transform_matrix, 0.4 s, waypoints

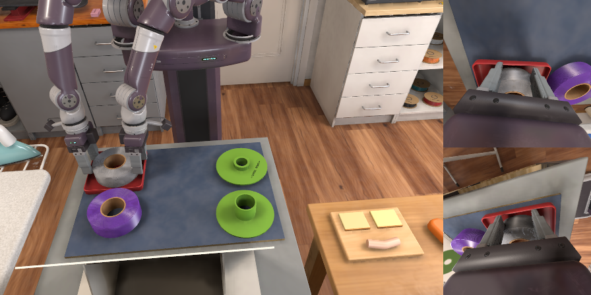R 405 -316 51, 14 6 -99, -99 8 -13, 59. L 418 -167 50, 11 -7 -99, 99 -8 11, 59. Base. Camera 1146 38 755, -74 5 -67, 8 100 -2
right matrix: -0.076 -0.987 0.139 0.405 -0.995 0.085 0.057 -0.316 -0.068 -0.134 -0.989 0.051; gripper: 0.059
left matrix: 0.088 0.990 0.108 0.418 0.994 -0.081 -0.071 -0.167 -0.062 0.114 -0.992 0.050; gripper: 0.059
base: 0.000 0.000 0.000

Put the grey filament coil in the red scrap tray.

right matrix: -0.078 -0.988 0.134 0.404 -0.993 0.089 0.078 -0.313 -0.089 -0.127 -0.988 0.048; gripper: 0.058
left matrix: 0.099 0.988 0.117 0.418 0.991 -0.088 -0.098 -0.172 -0.086 0.126 -0.988 0.049; gripper: 0.058
